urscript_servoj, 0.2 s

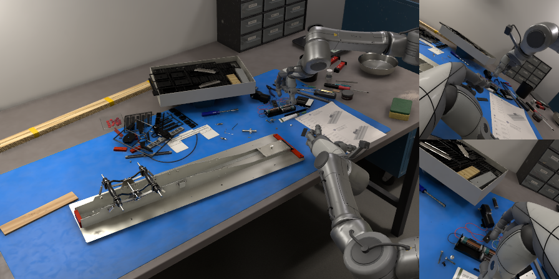R joints -42 70 44 107 -133 78 -105, 331 -715 814, 14 3 -99, 20 -98 0, 25, tips 15 22 122, 17 79 123, 7 47 80, -11 44 71. L joints 64 -7 -79 85 -158 14 -70, 255 -442 826, -61 -73 -31, -72 67 -14, 104, tips 9 10 133, 25 -112 135, 6 -113 135, -11 -113 131. Torso joints 599. Camera 827 716 1696, -13 -81 -57, -98 18 -2
servoj([-0.7259, 1.2193, 0.7670, 1.8752, -2.3190, 1.3545, -1.8344]) # right
rq_move(193) # right
set_thumb([0.015, 0.022, 0.122]) # right
set_index([0.017, 0.079, 0.123]) # right
set_middle([0.007, 0.047, 0.080]) # right
set_ring([-0.011, 0.044, 0.071]) # right
servoj([1.1121, -0.1144, -1.3736, 1.4870, -2.7562, 0.2369, -1.2222]) # left
rq_move(0) # left
set_thumb([0.009, 0.010, 0.133]) # left
set_index([0.025, -0.112, 0.135]) # left
set_middle([0.006, -0.113, 0.135]) # left
set_ring([-0.011, -0.113, 0.131]) # left
set_torso([0.599])

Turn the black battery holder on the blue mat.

servoj([-0.6956, 1.2227, 0.7164, 1.8404, -2.3362, 1.3251, -1.8329]) # right
set_index([0.016, 0.080, 0.123]) # right
set_ring([-0.010, 0.044, 0.071]) # right
servoj([1.1127, -0.1146, -1.3739, 1.4861, -2.7559, 0.2365, -1.2220]) # left
